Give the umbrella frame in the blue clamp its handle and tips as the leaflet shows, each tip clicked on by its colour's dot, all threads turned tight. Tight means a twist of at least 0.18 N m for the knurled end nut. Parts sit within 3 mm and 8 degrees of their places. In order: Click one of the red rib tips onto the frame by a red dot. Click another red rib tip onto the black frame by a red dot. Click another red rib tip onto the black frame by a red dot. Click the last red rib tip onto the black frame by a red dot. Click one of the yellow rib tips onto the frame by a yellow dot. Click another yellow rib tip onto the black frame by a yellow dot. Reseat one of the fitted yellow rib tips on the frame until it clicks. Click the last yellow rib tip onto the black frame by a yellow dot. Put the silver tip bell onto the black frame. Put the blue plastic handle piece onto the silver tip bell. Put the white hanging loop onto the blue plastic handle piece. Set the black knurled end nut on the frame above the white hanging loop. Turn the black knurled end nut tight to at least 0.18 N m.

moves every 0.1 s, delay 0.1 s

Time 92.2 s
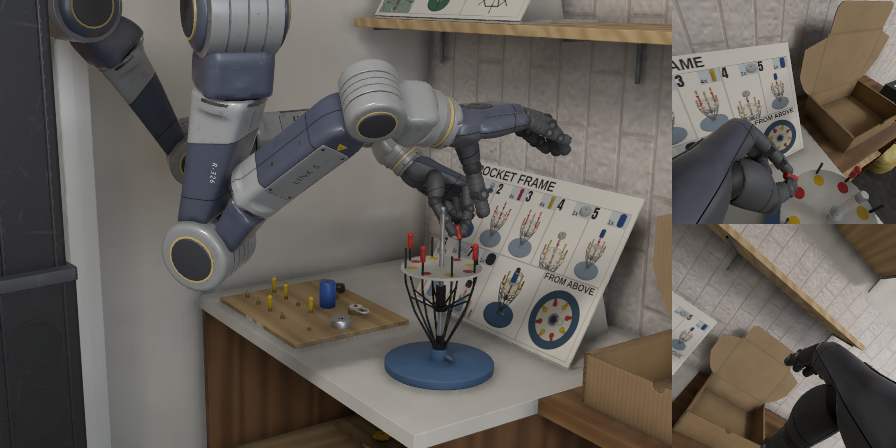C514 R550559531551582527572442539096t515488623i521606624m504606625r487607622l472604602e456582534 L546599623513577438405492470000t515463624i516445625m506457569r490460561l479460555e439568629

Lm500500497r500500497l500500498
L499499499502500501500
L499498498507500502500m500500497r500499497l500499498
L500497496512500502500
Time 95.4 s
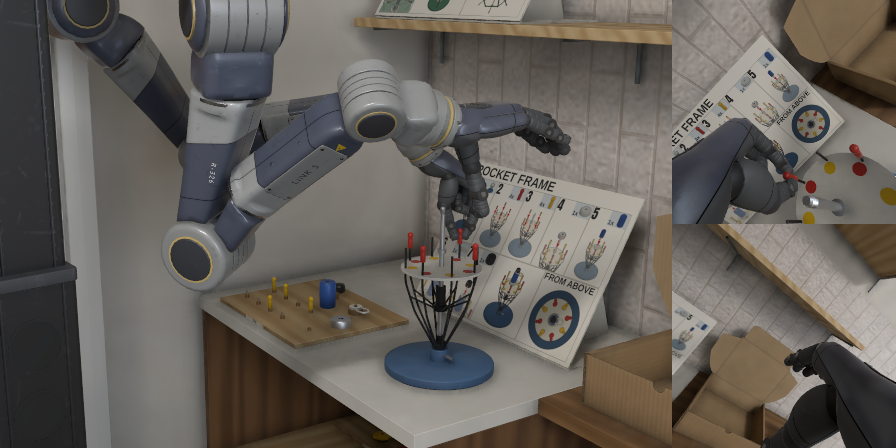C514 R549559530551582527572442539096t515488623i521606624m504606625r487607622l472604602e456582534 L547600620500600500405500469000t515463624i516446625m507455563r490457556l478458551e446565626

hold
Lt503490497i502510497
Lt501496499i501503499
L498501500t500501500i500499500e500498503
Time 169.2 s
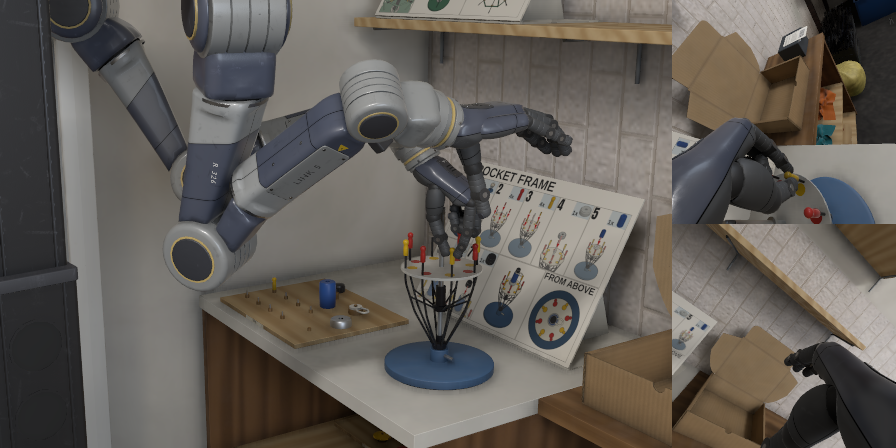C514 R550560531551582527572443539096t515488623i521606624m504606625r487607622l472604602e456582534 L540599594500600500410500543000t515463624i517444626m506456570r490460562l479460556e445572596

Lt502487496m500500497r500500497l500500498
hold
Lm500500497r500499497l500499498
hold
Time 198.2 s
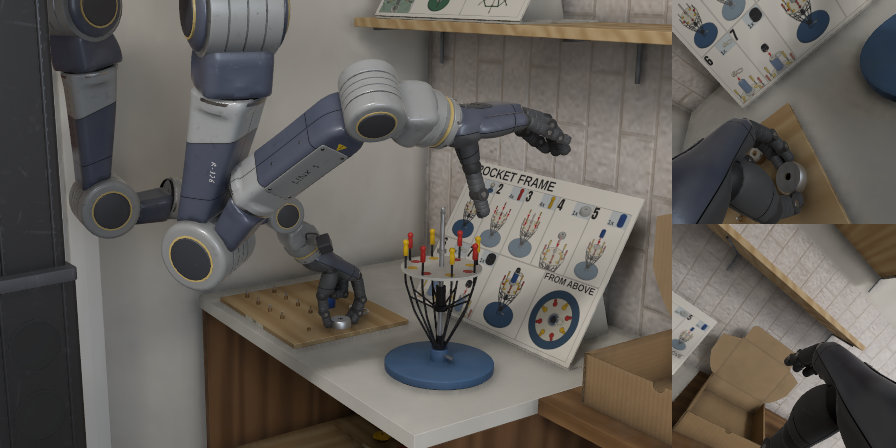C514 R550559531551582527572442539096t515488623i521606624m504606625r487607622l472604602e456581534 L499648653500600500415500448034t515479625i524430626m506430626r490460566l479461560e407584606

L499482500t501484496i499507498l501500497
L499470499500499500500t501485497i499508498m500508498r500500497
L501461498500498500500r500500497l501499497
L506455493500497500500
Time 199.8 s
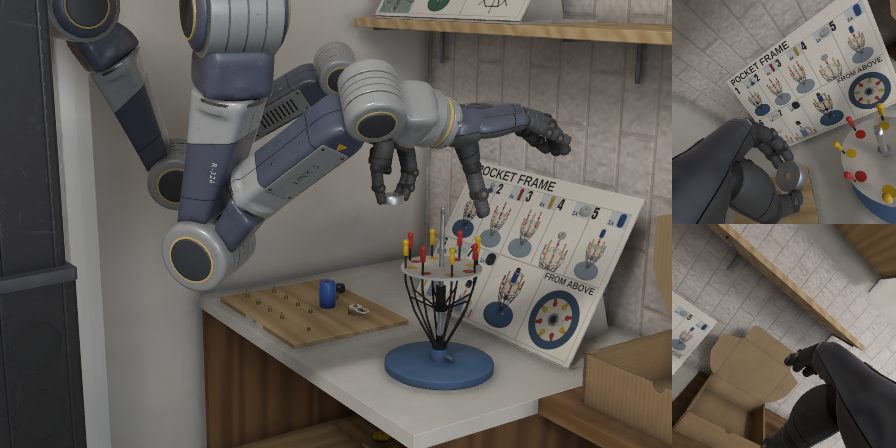C514 R550559531551582527572442539096t515488623i521606624m504606625r487607622l472604602e456582534 L522582626500600501431500427032t515477624i524430625m506431625r490458556l478458551e441572618

L531485464500494500500
L531495464500494500500
L526504468500495500500
L514511481500497499500
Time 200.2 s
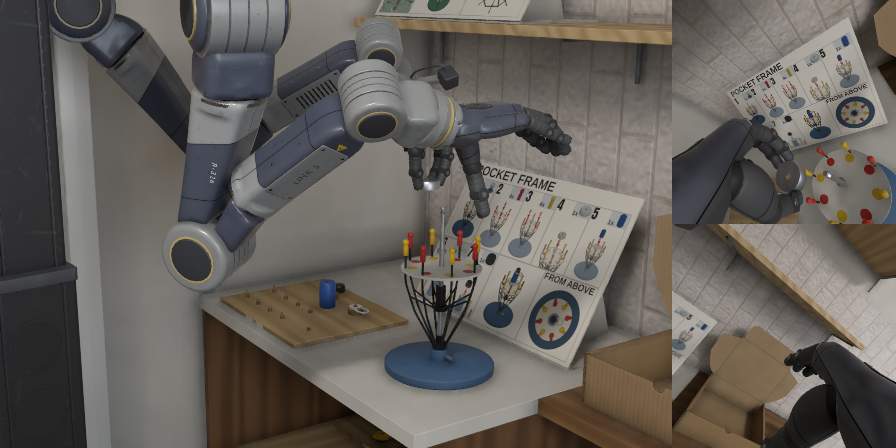C514 R550559530551582527572442539096t515488623i521606624m504606625r487607622l472604602e456582534 L535577611499600501438500421032t515477624i524430625m506431625r490457556l478458551e455563611

L503514494
L498510501
hold
hold
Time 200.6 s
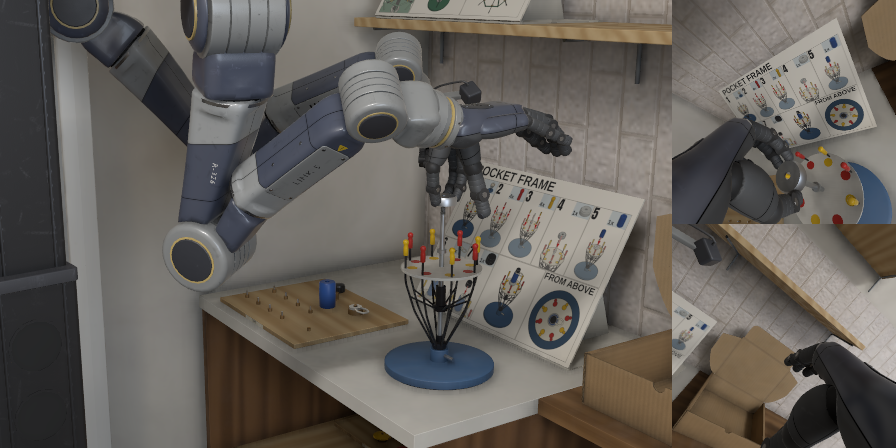C514 R550559530551582527572442539096t515488623i521606624m504606625r487607622l472604602e456582534 L538582608500600501440500420032t515477624i524430625m506431625r490457556l478458551e454564610

hold
L499503500
L498506500
L498507500
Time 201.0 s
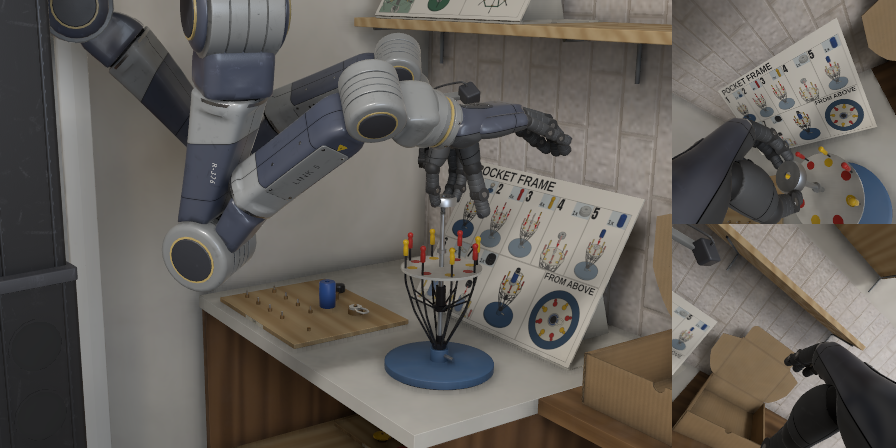C514 R550560530551582527572442539096t515488623i521606624m504606625r487607622l472604602e456582534 L538583608500600500440500420032t515477624i524430625m506431625r490457556l478458551e453564610

L498506500
L498505500
L499504500
L499505500
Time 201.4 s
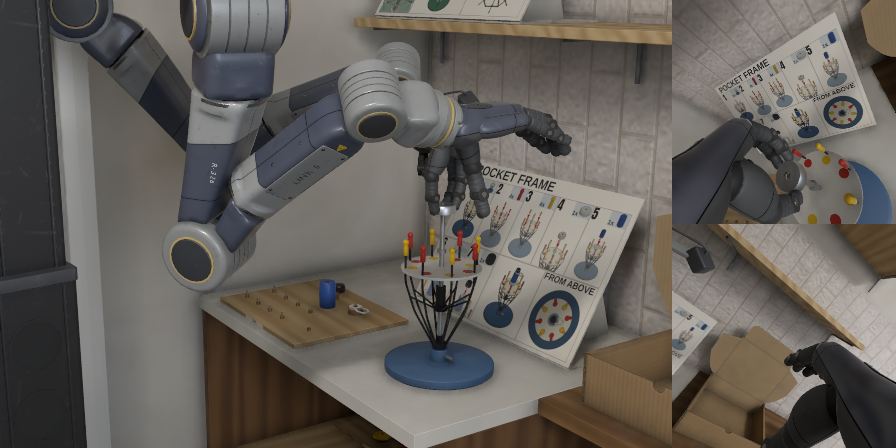C514 R550559530551582527572442539096t515488623i521606624m504606625r487607622l472604602e456582533 L538586608500600500440500420032t515477624i524430625m506431625r490457556l478458551e453565610

L499506500
hold
hold
hold
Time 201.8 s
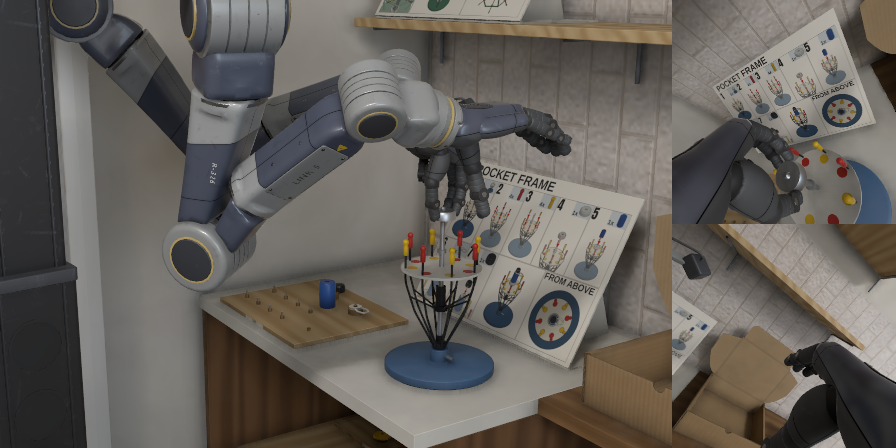C514 R550559530551582527572442539096t515488623i521606624m504606625r487607622l472604602e456582534 L538588608500600500440500420032t515477624i524430625m506431625r490457556l478458551e452566610

L498508500
L498518500e495504503
L499527500
L499530501
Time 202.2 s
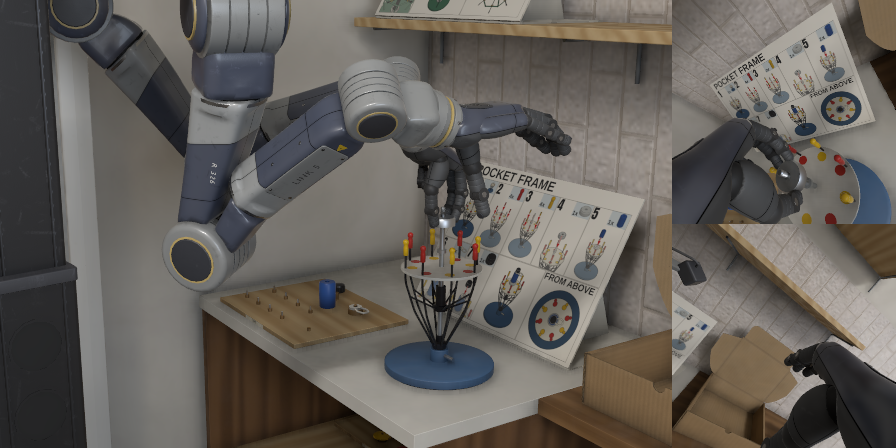C514 R550560530551582527572442539096t515488623i521606624m504606625r487607622l472604602e456582533 L538593608500600501440500420032t515477624i524430625m506431625r490457556l478458551e450567611

L498526500
L499517500t501488497i499506499m500505498
L499507500t500496500i500502500m500502500
Lt500501500i500499500m500499500
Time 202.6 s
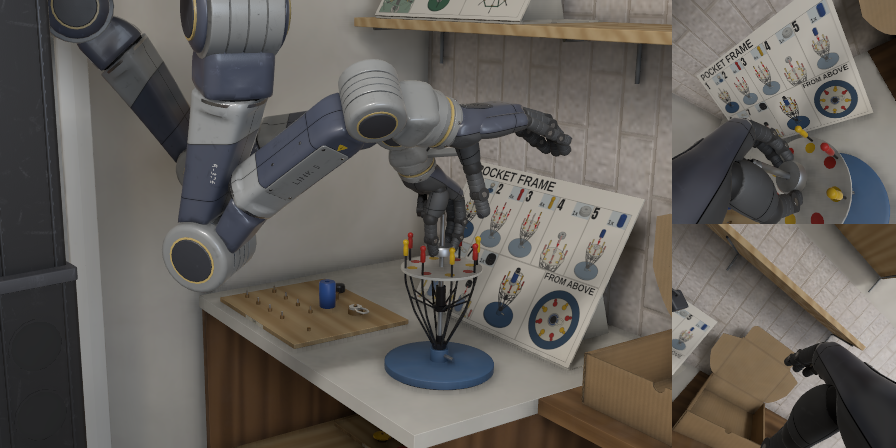C514 R550559530551582527572442539096t515488623i521606624m504606625r487607622l472604602e456582533 L538603608500600500440500420032t515478624i524430625m506431625r490457556l478458551e448569610

Lt500502500i500498500m500498500
L499500500t500503500i500497500m500497500
L499499500t500504500i500496500m500496500
Lt500504500i500495500m500494500r500502504l500500503
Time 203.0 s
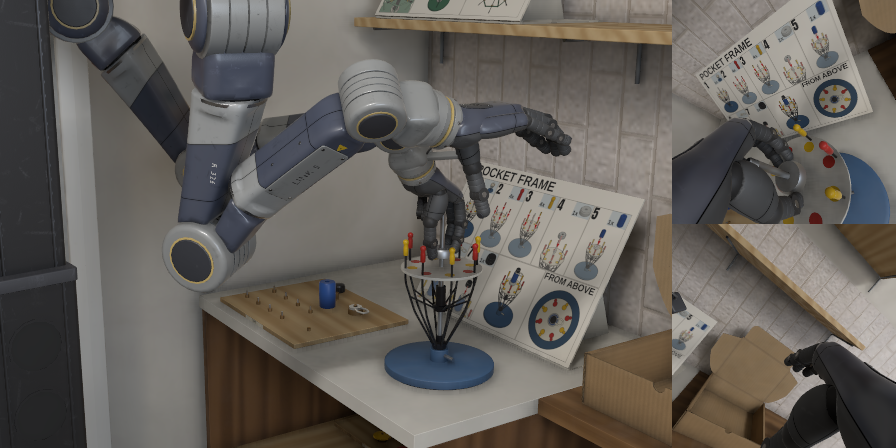C514 R550560530551582527572443539096t515488623i521606624m504606625r487607622l472604602e456582533 L538603608500600500440500420039t515481624i524427625m506427625r490457556l478458551e448569610

Lr500501503l500501503
Lr500502507l501502506
L499494500t500499500i500501500m500501500r500500504
L499486500r500500504l500500503
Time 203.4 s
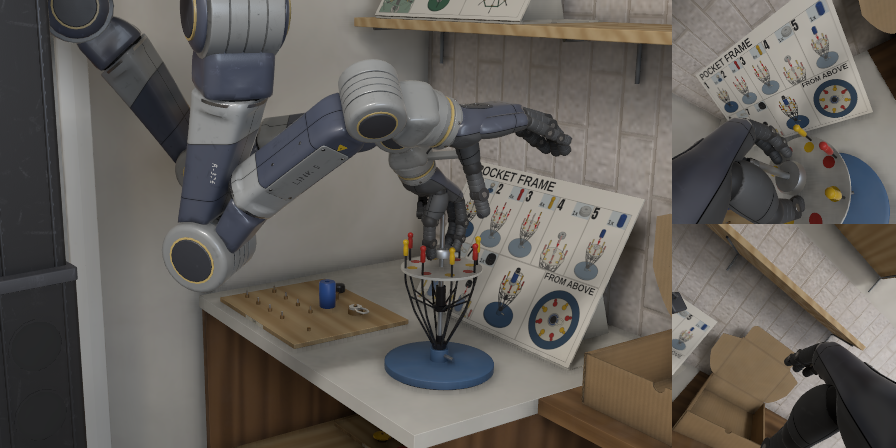C514 R550559530551582527572442539096t515488623i521606624m504606625r487607622l472604602e456582533 L538602608500600501440500420045t515484624i524423625m506423625r490459561l479460556e448569610

L499477500r500500502l500500502
L498469500r500500502
L499464500
L499463499r500501501l500500501
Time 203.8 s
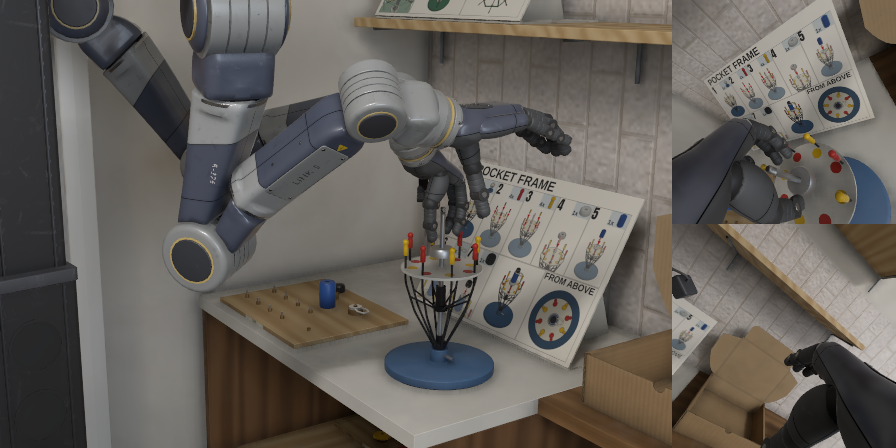C514 R550559530551582527572442539096t515488623i521606624m504606625r487607622l472604602e456582533 L538592608500600500440500420043t515482624i524425625m506424625r490459564l479460558e451566610

L493469508r500501501
L482480525500501500500
L474492539500502500500r500500501
L471501544500503500500l501501500
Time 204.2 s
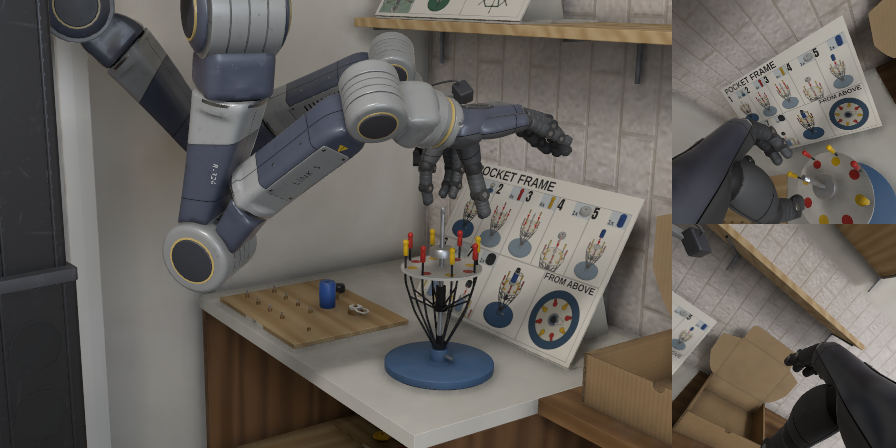C514 R550560530551582527572442539096t515488623i521606624m504606625r487607622l472604602e456582533 L533581615500600501439501421043t515483624i524425625m506424625r490460565l478460559e448567615

L471510544500503500500
L471516542500502500500
L472522540500502500500e466515508
L474526538500503500500
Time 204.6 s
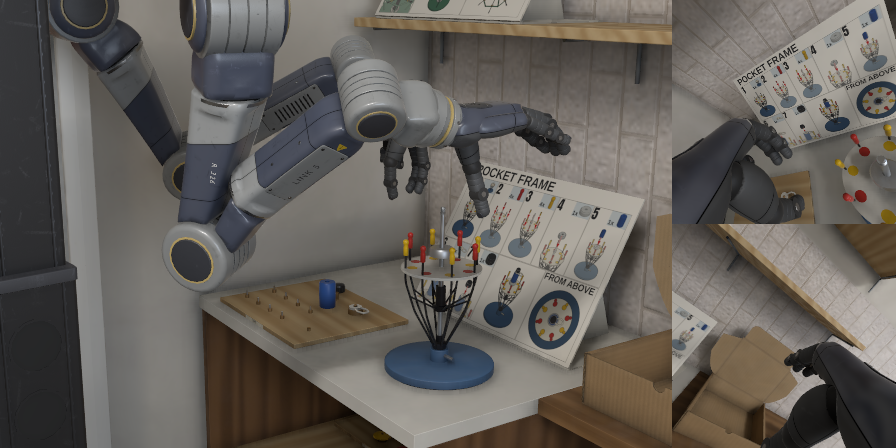C514 R550559531551582527572442539096t515488623i521606624m504606625r487607622l472604602e456582533 L521586634500600500436500423043t515483624i524425625m506424625r490460566l479461559e434575620

L475528537
L475528537500502500500
L475528537500503500500
L475528537
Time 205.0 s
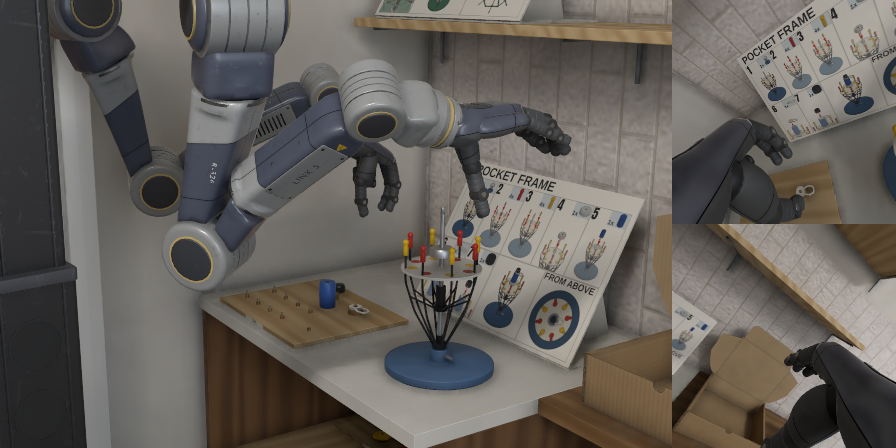C514 R550559531551582527572442539096t515488623i521606624m504606625r487607622l472604602e456582534 L511598650500600500433500426043t515483624i524425625m506424625r490460566l479461559e421580618

L475528537501502500500
L475528537501502500500
L475529536500502500500
L476530535500502500500
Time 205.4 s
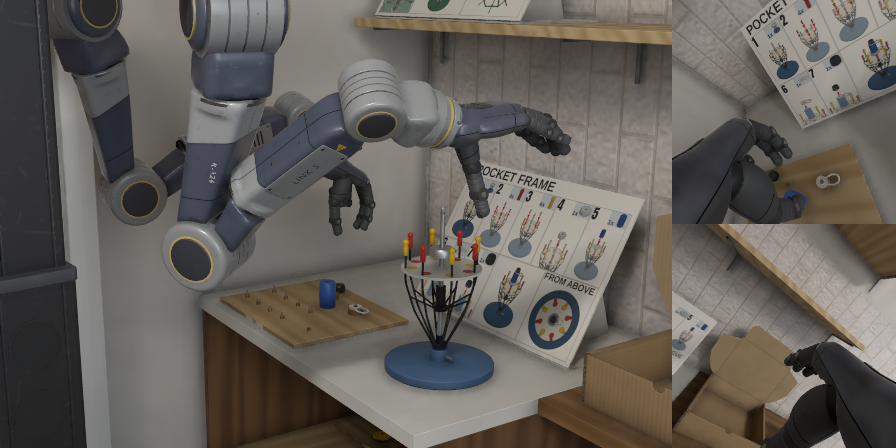C514 R549559531551582527572442539096t515488623i521606624m504606625r487607622l472604602e456582534 L500611667500600500430500428043t515483624i524425625m506424625r490460566l479461559e414582615

L480533529501502500500
L485537521
L491535512500501499500
L496528505
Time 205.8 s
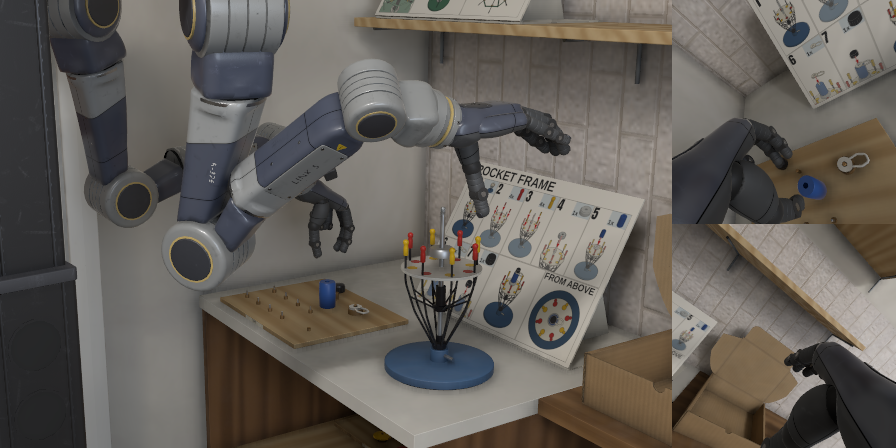C514 R549559531551582527572442539096t515488623i521606624m504606625r487607622l472604602e456582534 L493626678499600500428500430043t515483624i524425625m506424625r490460566l479461559e411583615

L498517501
L499507499501500500500
hold
hold
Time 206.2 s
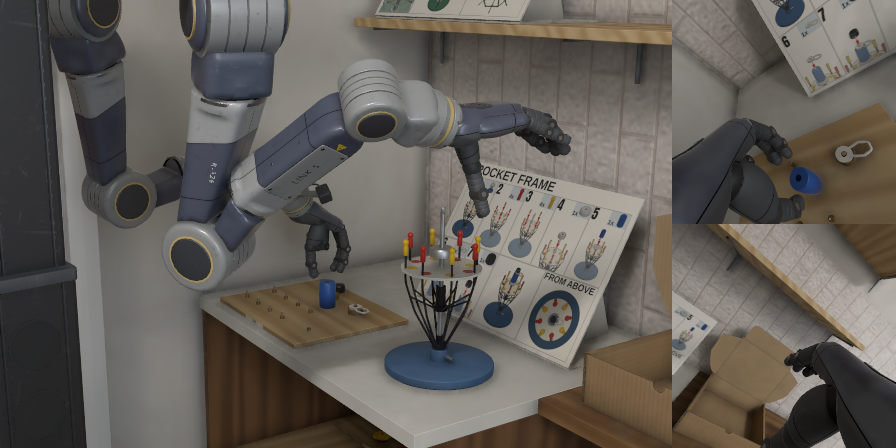C514 R549559531551582527572442539096t515488623i521606624m504606625r487607622l472604602e456582534 L492633679500600500428500431043t515483624i524425625m506424625r490460566l479461559e411583614

hold
hold
L500499499
hold
L500499499
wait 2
L500507499
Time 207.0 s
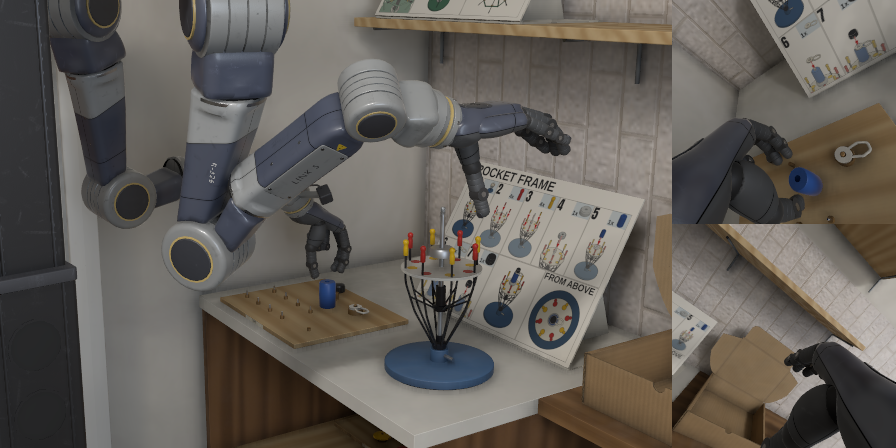C514 R549559531551582527572442539096t515488623i521606624m504606625r487607622l472604602e456582534 L493632679500600500428500431043t515483624i524425625m506424625r490460566l479461559e411583614

L500515499
L500519499
L499516499t500496500i500504500m500504500
L499510499t500495500i500505500m500505500
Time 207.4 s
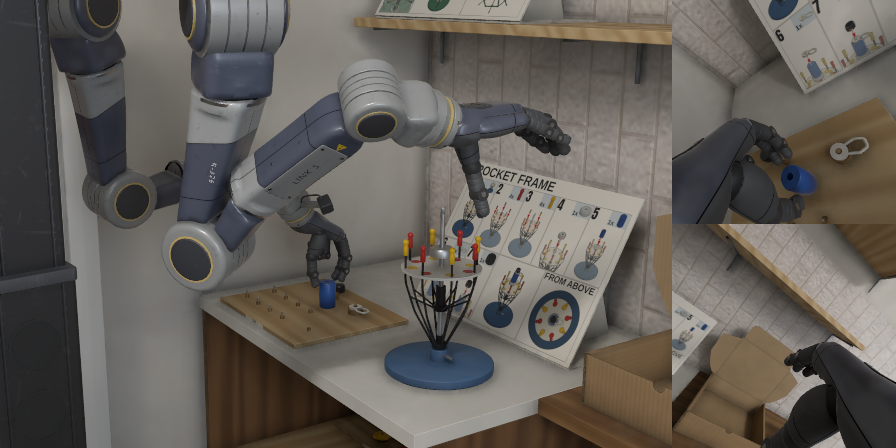C514 R549559531551582527572442539096t515488623i521606624m504606625r487607622l472604602e456582534 L493639679500600500428500431043t515482624i524425625m506424625r490460566l479461559e411583614

L499504499t500495500i500505500m500505500
Lt500496500i500505500m500505500
Lt500496500i500505500m500505500
Lt500496500i500505500m500505500
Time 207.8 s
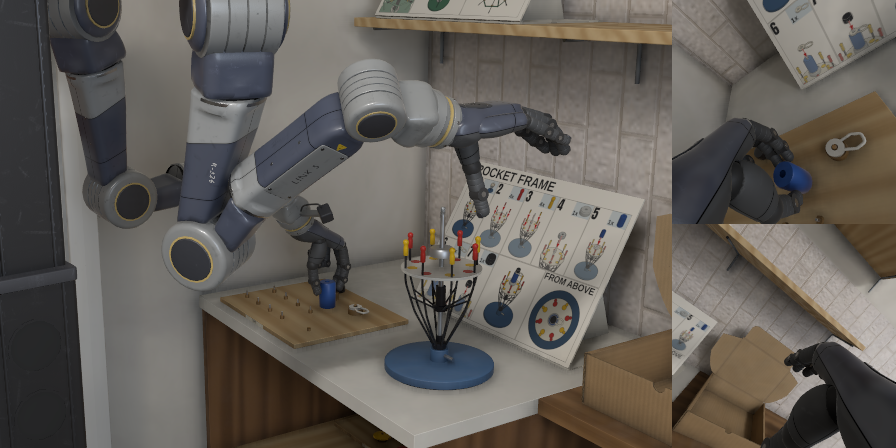C514 R549559531551582527572442539096t515488623i521606624m504606625r487607622l472604602e456582534 L493641679500600500428500431030t515477624i524431625m506431625r490460566l479461559e411583614

Lt500496500i500505500m500505500
L499498500t500501500i500505500m500505500
L499491499t500496499i499501499m500502499
L499482499t501488497i499503499m500503498r500500498l500499498
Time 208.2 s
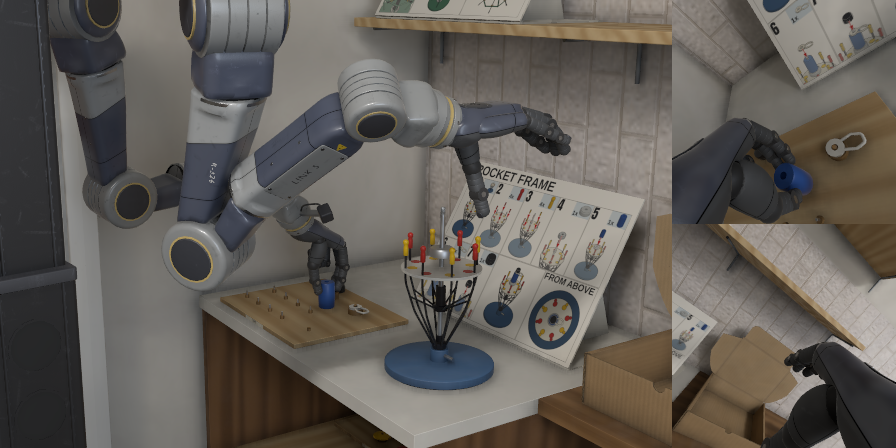C514 R549559531551582527572442539096t515488623i521606624m504606625r487607622l472604602e456582534 L493640679500600500428500431026t515477625i524436626m506436626r490460566l479461559e411583614

L500470499t502480495i499505498m500505497r500500497l500500497
L501460497i499507498m500507497
L507454489i499509498m499509497r500500497l501500497
L513455479t501484496r500500497
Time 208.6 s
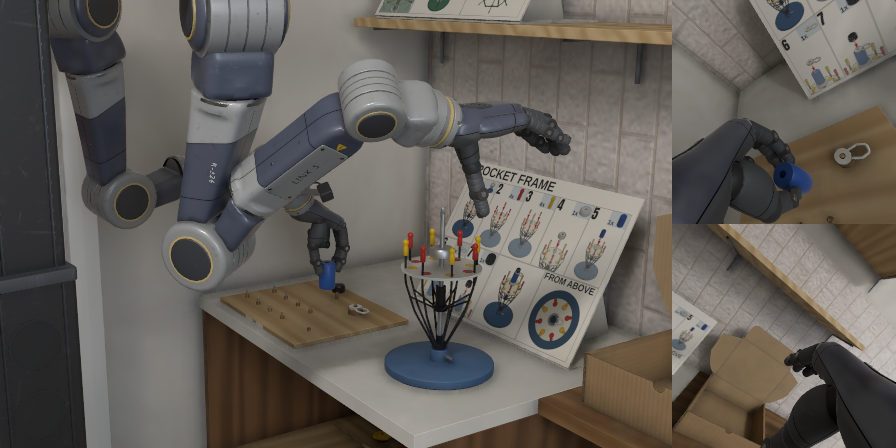C514 R549559531551582527572442539096t515488623i521606624m504606625r487607622l472604602e456582534 L493626678500600501428501430023t516473624i524435625m507434625r490460563l479461557e411583614

L519458470l501499498
L521462466m500509497r500500497l500500498e509497509
L522464465e512495511
L521464465r499500497l500500498
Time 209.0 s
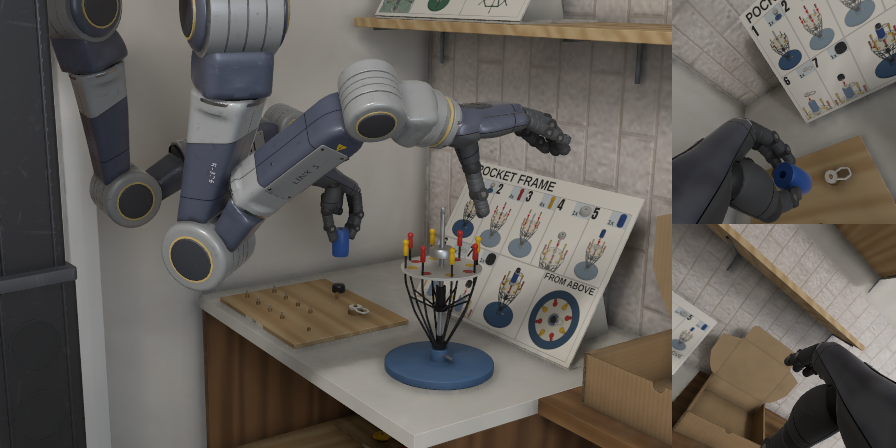C514 R550559531551582527572442539096t515488623i521606624m504606625r487607622l472604602e456582534 L502609665500600501428501430022t516473624i524436625m506435625r491460560l479460554e415581617

L522464465
L522464465
L522463465r500499499l500499499
L521464464
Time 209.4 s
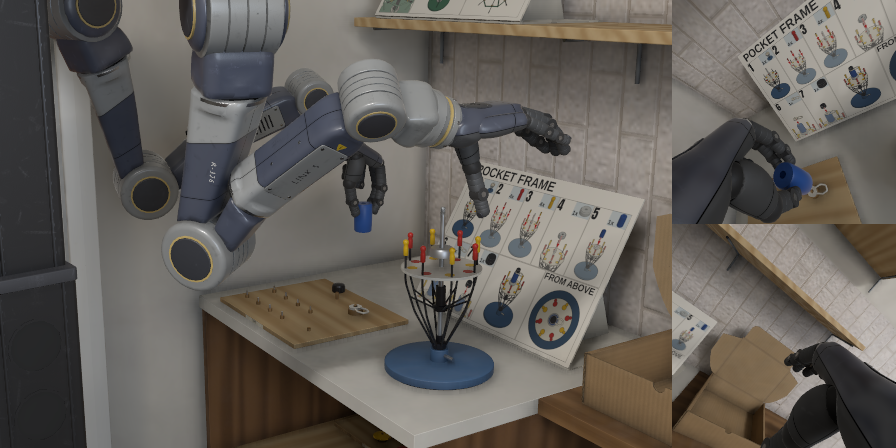C514 R550559531551582527572442539096t515488623i521606624m504606625r487607622l472604602e456581534 L511593650500600501428501430022t516473624i524436625m506435625r490460558l479460552e425578620

L521464464
L522465465t500484496r500499499l500499499
L523467464
L524471461
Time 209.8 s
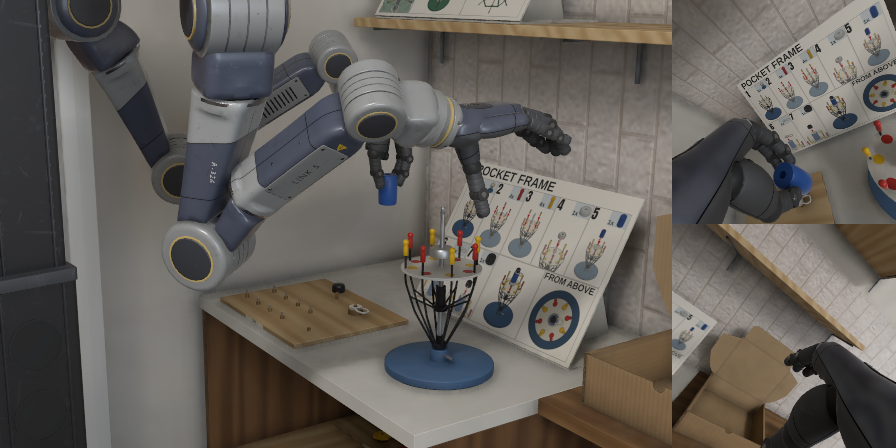C514 R550559531551582527572442539096t515488623i521606624m504606625r487607622l472604602e456581534 L521578635500600501428501430022t515473624i524436625m506435625r490459557l478459551e440571622

L525478458t501483495r500498499
L526486456
L526494457
L524502461499501500500
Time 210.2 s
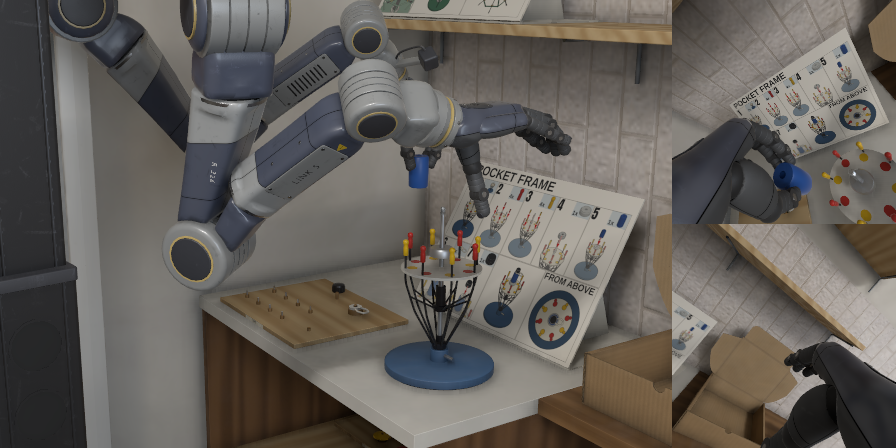C514 R550559530551582527572442539096t515488623i521606624m504606625r487607622l472604602e456581534 L533570616500600501428500430022t515473624i524436625m506435625r490457556l478459551e453563616

L515510476
L504515492
L498511500
hold
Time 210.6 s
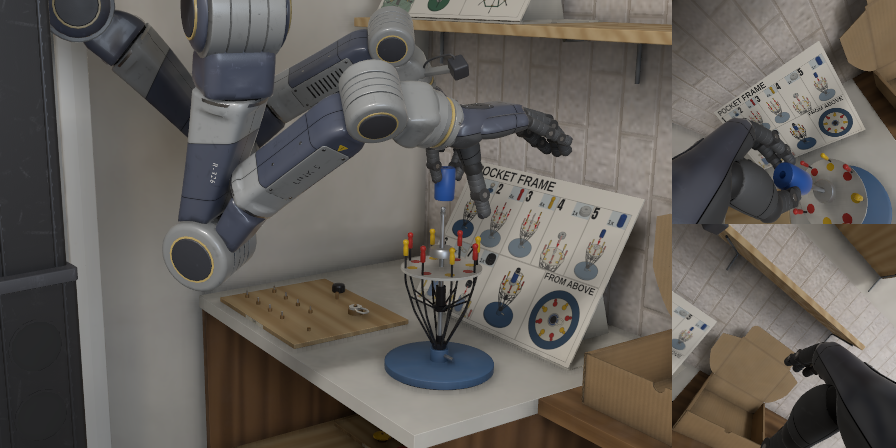C514 R550560530551582527572442539096t515488623i521606624m504606625r487607622l472604602e456581534 L538575607499600500428500431022t515473624i524436625m506435625r490457556l478459551e455562613

hold
hold
hold
hold
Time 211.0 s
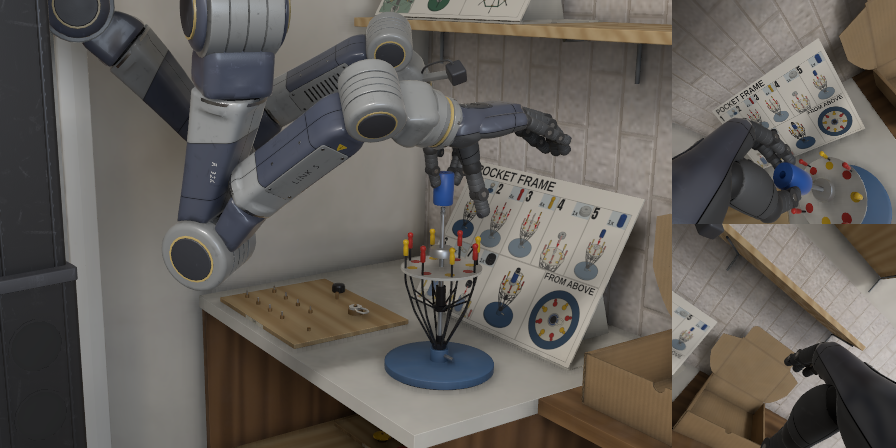C514 R550559530551582527572442539096t515488623i521606624m504606625r487607622l472604602e456581534 L538575608500600500428500431022t515473624i524436625m506435625r490457556l478459551e454562613

hold
L498500500
hold
hold
hold
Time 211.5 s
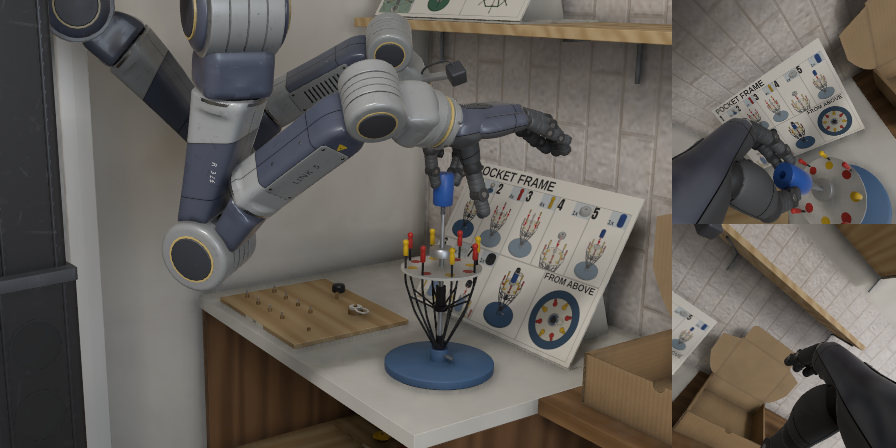C514 R550559530551582527572442539096t515488623i521606624m504606625r487607622l472604602e456581534 L538575608500600500428500431022t515473624i524436625m506435625r490457556l478459551e454562613

L499500501
L500502501
L500503501
L499504500
L498505500
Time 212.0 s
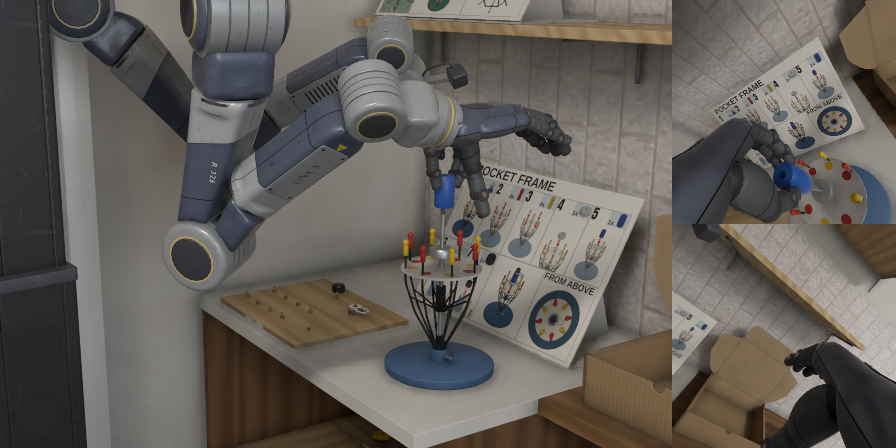C514 R550559530551582527572442539096t515488623i521606624m504606625r487607622l472604602e456581534 L538577608500600500428500431022t515473624i524436625m506435625r490457556l478459551e454563613

L498506500
hold
hold
hold
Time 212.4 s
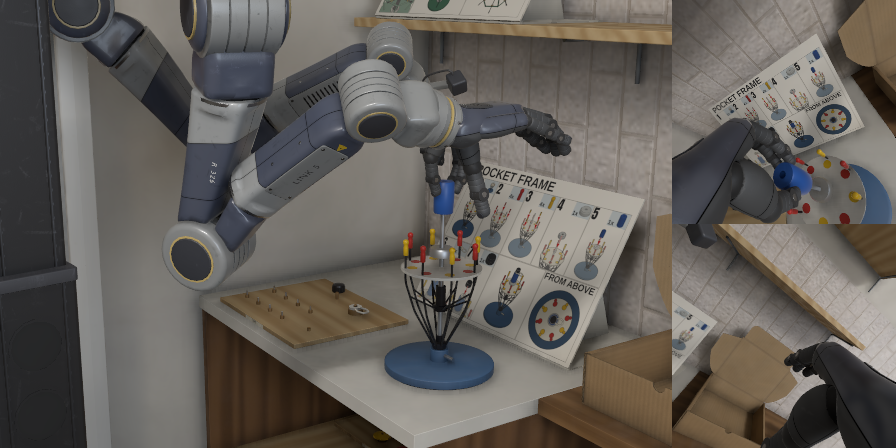C514 R550559530551582527572442539096t515488623i521606624m504606625r487607622l472604602e456581534 L538578608500600500428500431022t515473624i524436625m506435625r490457556l478459551e453564613

L499507500e498501503
L498517500
L498525500
L498528500
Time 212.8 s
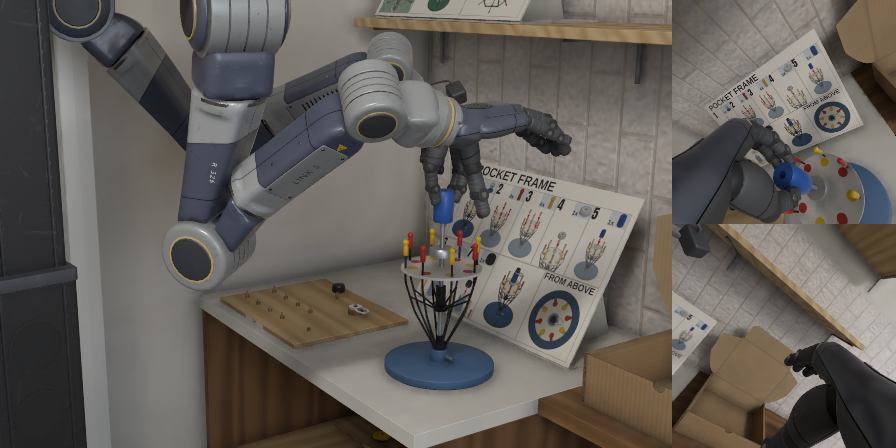C514 R550559530551582527572442539096t515488623i521606624m504606625r487607622l472604602e456581534 L538586608500600500428500431022t515473624i524436625m506435625r490457556l478459551e451566613

L498524500
L499516500t500488497i498506498m500507497
L499507500t500496499i499502499m500502499
Lt500501500i500499500m500499500
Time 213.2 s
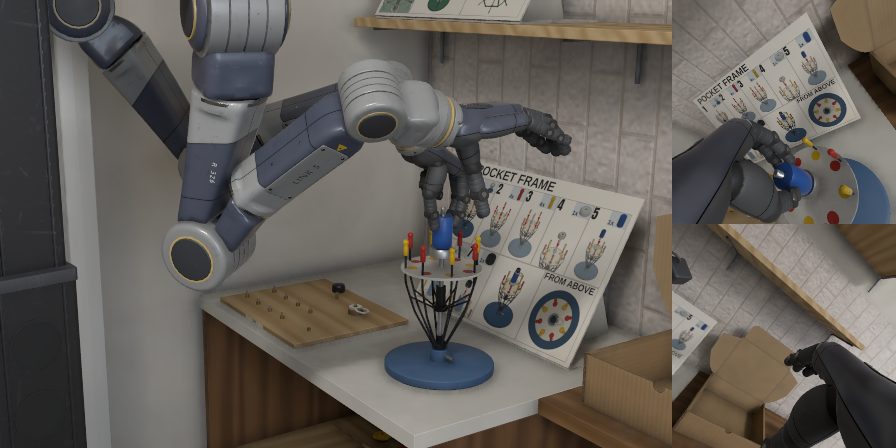C514 R550559530551582527572442539096t515488623i521606624m504606625r487607622l472604602e456581534 L538592608500600500428500431023t515474624i524436625m506435625r490457556l478459551e448568613

Lt500502500i501498500m500498500
Lt500503500i501496500m500496500
Lt500504500i500495500m500496500
Lt500505500i500493500m500494500r500502504l500500503
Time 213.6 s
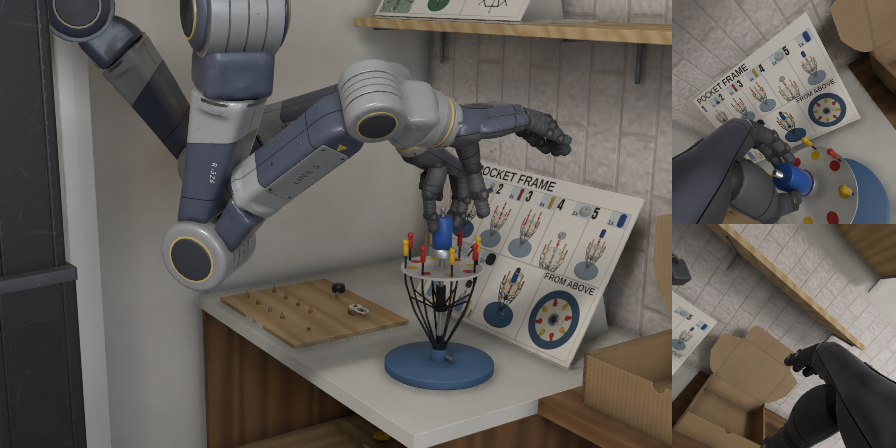C514 R550560530551582527572443539096t515488623i521606624m504606625r487607622l472604602e456581534 L538592608500600500428500431030t515477624i525432625m506431625r490457556l478459551e448568613

Lt500503500l500501503
Li499497500r500502507l501502506
L499495500r500500504l500501503
L499490500r500500504
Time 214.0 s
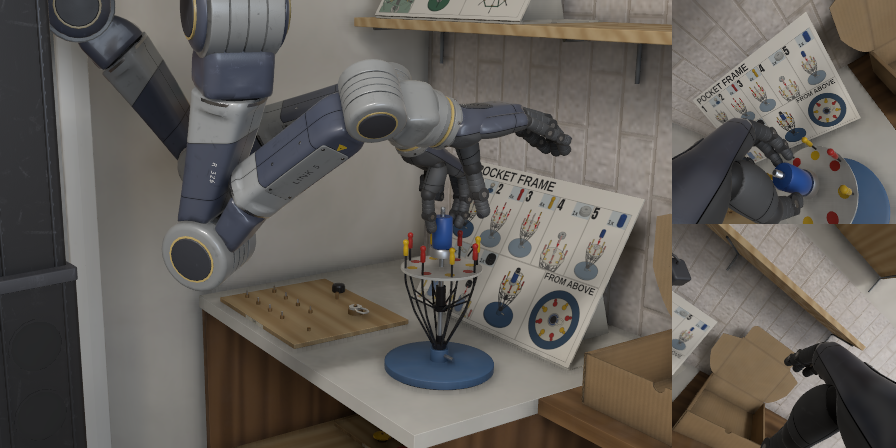C514 R550559530551582527572442539096t515488623i521606624m504606625r487607622l472604602e456581534 L538592608500600500428500431038t514480624i524427625m506427625r490459562l478460556e448568613

L499482500l500500502
L499473500r500500502
L498472499r500500502
L498478499l500500502
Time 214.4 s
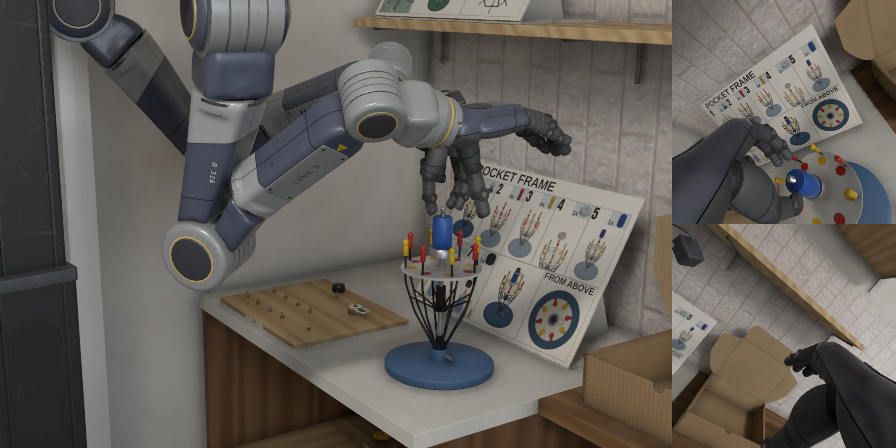C514 R550559530551582527572442539096t515488623i521606624m504606625r487607622l472604602e456581534 L538582608500600500428500431038t514480624i523427625m506427625r490459565l478460558e451565613

L499487500r500501501
L499494500l501500501
hold
hold
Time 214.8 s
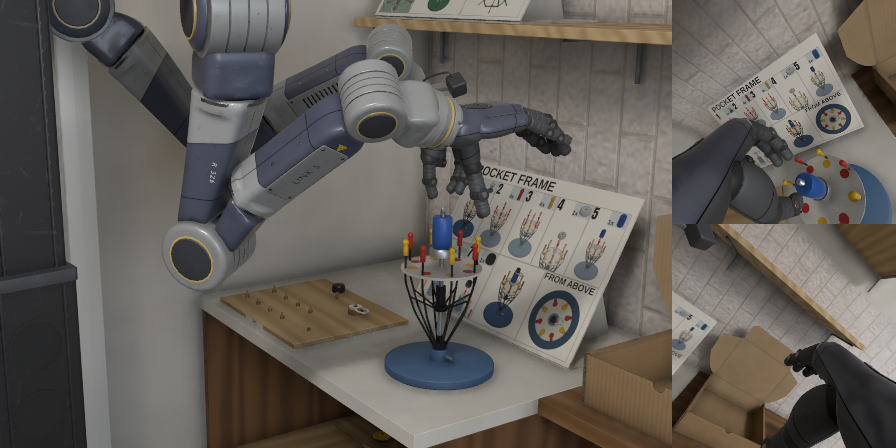C514 R550559530551582527572442539096t515488623i521606624m504606625r487607622l472604602e456581534 L538579608500600500428500431038t514480624i523427625m506427625r490460566l479460559e453564613

Li500499500
Lt501503501i500495501m500504498
Lt500513502i497484502m499517487
Lt500524501i496476501m499529467
Lt500526498i493477498m500524458
Lt500520497i494483496m501512465
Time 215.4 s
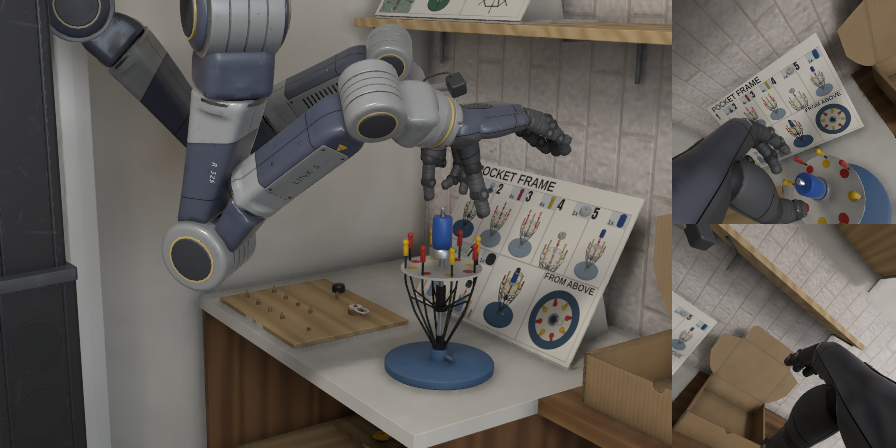C514 R550559530551582527572442539096t515488623i521606624m504606625r487607622l472604602e456581534 L538579608500600500428500431054t515498626i520406627m505451602r490460566l479460559e453564613

Lm501503485
Lm501501494
Lm500499497
hold
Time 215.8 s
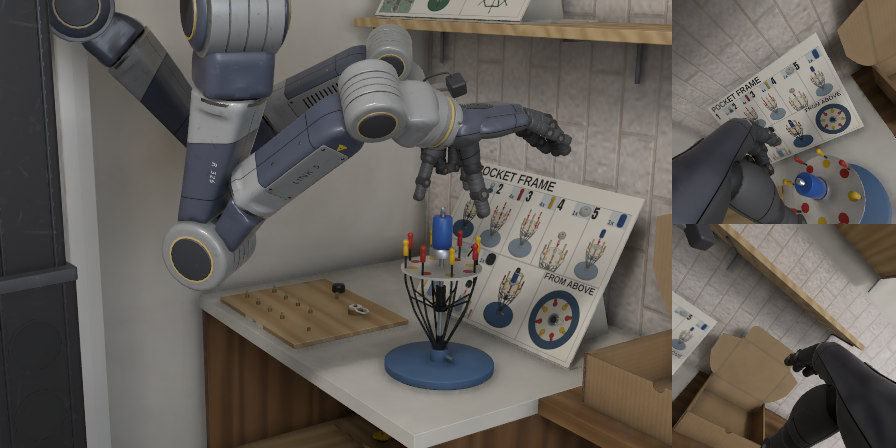C514 R550559530551582527572442539096t515488623i521606624m504606625r487607622l472604602e456581534 L538579608500600500428500431070t515512623i515396624m506457577r490460566l479460559e453564613

Lm500499498
hold
hold
L495494507t501492502i500503501
L491490516500501500500t501484501i500512501
